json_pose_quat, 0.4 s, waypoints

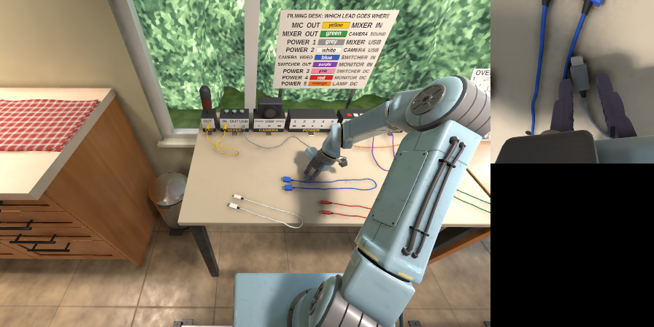R 519 -69 821, -14 31 -94, 91 41 -1, 25. Base. Head 0 49. Camera 19 185 1469, 66 0 -75, 0 -100 0
{"arm": {"position": [0.519, -0.069, 0.821], "rotation": [0.145, -0.536, -0.827, -0.091], "gripper": 0.025}, "base": [0.000, 0.000, 0.000], "head": [0.001, 0.852]}

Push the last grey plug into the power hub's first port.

{"arm": {"position": [0.519, -0.069, 0.816], "rotation": [0.144, -0.536, -0.827, -0.091]}, "head": [-0.001, 0.851]}
